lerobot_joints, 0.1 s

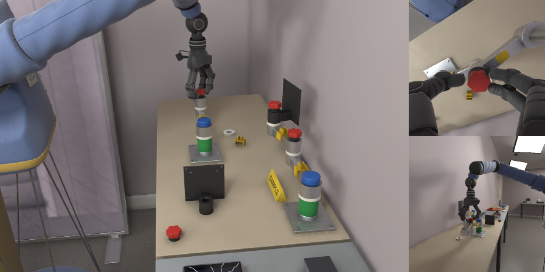R joints 117 9 -112 103 -69 22 128, 695 96 161, 0 -2 -100, 59 81 -2, 41, tips 0 -32 158, 15 31 160, -15 32 160. Torso joints 651. Base. Camera 447 -1354 712, 16 88 -44, 98 -19 -3
{"j1.pos": 117.1, "j2.pos": 9.4, "j3.pos": -111.6, "j4.pos": 102.7, "j5.pos": -69.3, "j6.pos": 22.3, "j7.pos": 128.1, "grip.pos": 27, "thumb_x.pos": 0.0, "thumb_y.pos": -32.0, "thumb_z.pos": 158.1, "index_x.pos": 15.2, "index_y.pos": 31.2, "index_z.pos": 159.6, "middle_x.pos": -15.2, "middle_y.pos": 31.6, "middle_z.pos": 160.2, "t1.pos": 651.3, "forward.pos": 0.0, "left.pos": 0.0, "turn_left.pos": 0.0}

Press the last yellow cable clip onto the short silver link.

{"j1.pos": 118.6, "j2.pos": 9.9, "j3.pos": -111.0, "j4.pos": 102.3, "j5.pos": -70.1, "j6.pos": 24.0, "j7.pos": 126.7, "grip.pos": 27, "thumb_x.pos": 0.0, "thumb_y.pos": -31.8, "thumb_z.pos": 158.3, "index_x.pos": 15.2, "index_y.pos": 31.1, "index_z.pos": 159.8, "middle_x.pos": -15.2, "middle_y.pos": 31.4, "middle_z.pos": 160.1, "t1.pos": 651.7, "forward.pos": 0.0, "left.pos": 0.0, "turn_left.pos": 0.0}
